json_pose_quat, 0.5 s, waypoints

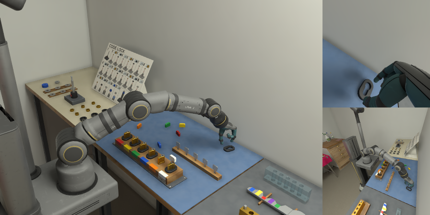R 672 -206 45, -1 0 -100, 95 -32 -1, 23, tips 12 15 104, 13 65 106, 5 37 62. Base. Camera -309 -900 823, 58 67 -47, 76 -65 1
{"arm": {"position": [0.672, -0.206, 0.045], "rotation": [0.001, -0.811, -0.585, 0.005], "gripper": 0.023, "thumb": [0.012, 0.015, 0.104], "index": [0.013, 0.065, 0.106], "middle": [0.005, 0.037, 0.062]}, "base": [0.000, 0.000, 0.000]}

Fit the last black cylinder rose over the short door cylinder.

{"arm": {"position": [0.685, -0.215, 0.037], "rotation": [0.001, -0.797, -0.604, 0.001], "index": [0.012, 0.064, 0.106], "middle": [0.005, 0.037, 0.061]}}
